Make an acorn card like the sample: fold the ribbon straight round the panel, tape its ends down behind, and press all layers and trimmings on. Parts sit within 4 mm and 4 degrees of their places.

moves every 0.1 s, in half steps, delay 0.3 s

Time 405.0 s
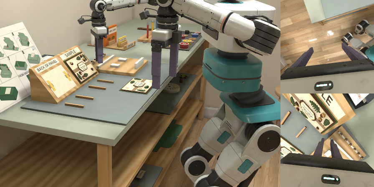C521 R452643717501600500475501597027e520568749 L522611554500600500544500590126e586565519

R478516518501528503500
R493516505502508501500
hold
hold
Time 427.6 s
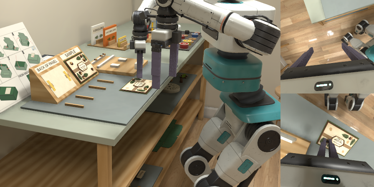C521 R503651683500600500502500400012e523568754 L522611554500600500544500590126e585565519

R500520500
R500520500
R500512500
hold
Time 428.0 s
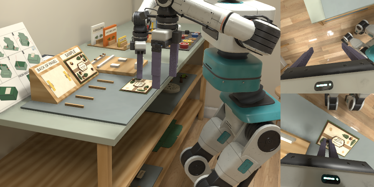C521 R503652683500600500503500400012e523568754 L522611554500600500544500590126e585565519

hold
R500500500500500500510
R500500500500500500505
hold
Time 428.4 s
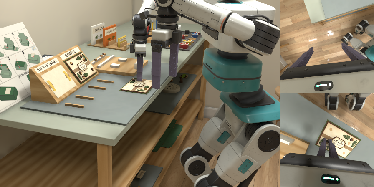C521 R503655683500600500502500400012e523570754 L522611554500600500544500590126e585565519

hold
hold
hold
R500498500
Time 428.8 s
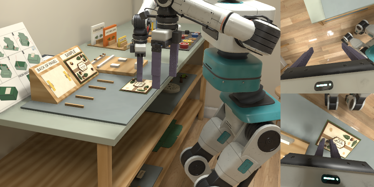C521 R503655683500600500502500400022e523570754 L522611554500600500544500590126e585565519

R500494500
R500490500
R496492500
R491496500500500500483
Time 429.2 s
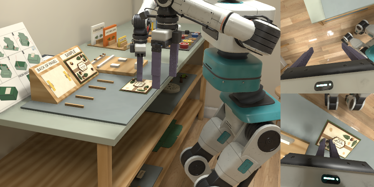C521 R503654683500600500502500400017e523570754 L522611554500600500544500590126e585565519

R493500501
hold
R500500500
hold
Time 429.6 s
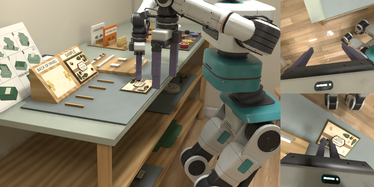C521 R502653683500600500502500400017e523569754 L522611554500600500544500590126e585565519

R500508500
R500516500
R500512500
hold
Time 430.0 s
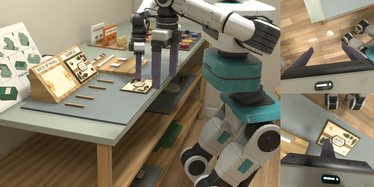C521 R501653683500600500502500400000e523569754 L522611554500600500544500590126e585565519

hold
R500488500
R497466505500506500527
R483448530500534500500
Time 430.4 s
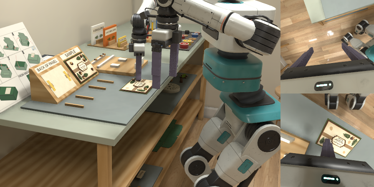C521 R502654683500600500502500400000e522570753 L523611554500600500544500590126e585565519

R469446558500566500500e535478542
R456462581500590500500e543486550
R452482590500602500500e540500546
R451490592500604500500e536504540
